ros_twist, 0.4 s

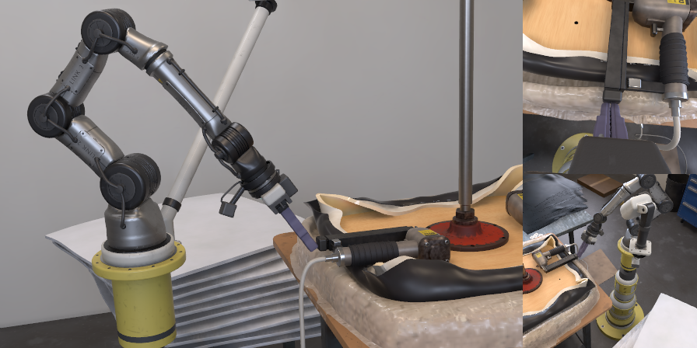R 286 150 48, 41 35 -84, 70 -71 5, 0. Camera 943 -994 529, -53 81 -25, 84 54 -6

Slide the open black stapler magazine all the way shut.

twist: {linear: {x: -0.015, y: -0.016, z: 0.016}, angular: {x: 0.00, y: 0.00, z: 0.00}}
gripper: {position: 0.005}
